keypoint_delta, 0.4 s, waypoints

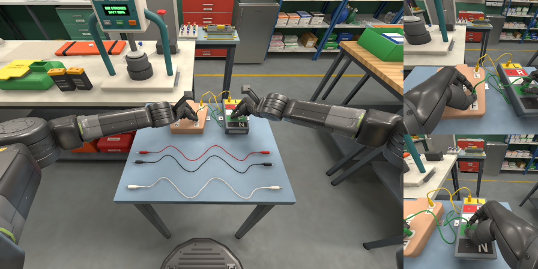R 136 497 532, -54 83 14, 27 2 96, 0, tips 15 37 123, 16 57 125, 7 44 64, -10 41 57, -22 41 52. L -28 494 515, 59 78 18, 26 2 -97, 0, tips 15 -37 123, 16 -56 125, 7 -45 63, -10 -41 57, -22 -41 51. Base. Head 0 49. Camera 558, 0 76 65, 100 0 0

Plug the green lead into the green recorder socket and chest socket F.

R500497500499499501499499501t502514495i503485494m500501498r500501499l500500498 L501498500502500496500499505t504467483i507532481m500500499r499499499l500500500 B500500500 E499500
